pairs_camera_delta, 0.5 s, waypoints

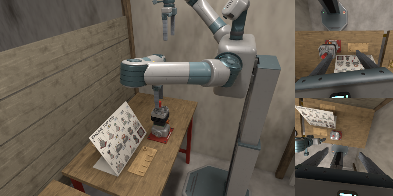R 136 -391 1193, 6 86 50, 40 -48 78, 128. L 72 21 1159, 6 86 50, -27 50 -82, 100. Base. Camera 977, -6 -86 -50

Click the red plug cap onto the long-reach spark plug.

done
